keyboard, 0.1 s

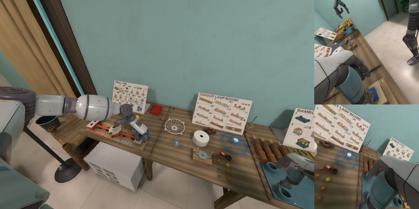R 552 529 188, 0 100 0, 64 -1 77, 50, tips 22 10 153, 22 106 154, 9 54 93. L -116 665 475, -1 100 2, -94 -2 35, 42, tips 22 -26 153, 34 -88 155, 9 -88 154. Base. Camera 1553, 0 60 80, 100 0 0

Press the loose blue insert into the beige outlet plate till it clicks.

R> x1 L> x3
